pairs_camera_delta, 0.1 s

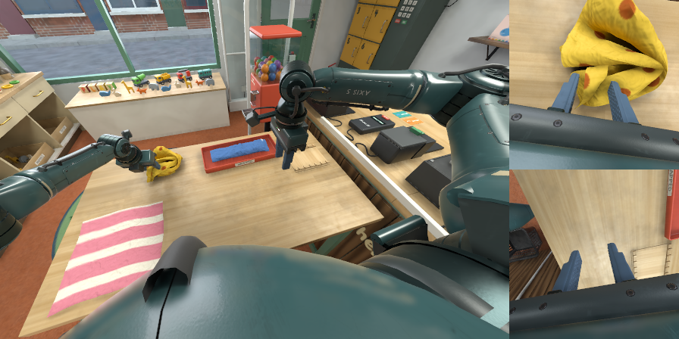R 79 -29 481, 0 66 75, -29 -72 64, 40. L -424 -10 693, -8 28 96, 99 -9 11, 43. Base. Head -20 48. Camera 1360, 0 -67 -74

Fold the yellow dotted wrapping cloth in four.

R: position x=+0 y=+0 z=+0 | L: position x=-1 y=+2 z=+4 rotation rx=+0.1 ry=-0.1 rz=+0.0 | base forward=+0 left=+0 turn_left=+0.0
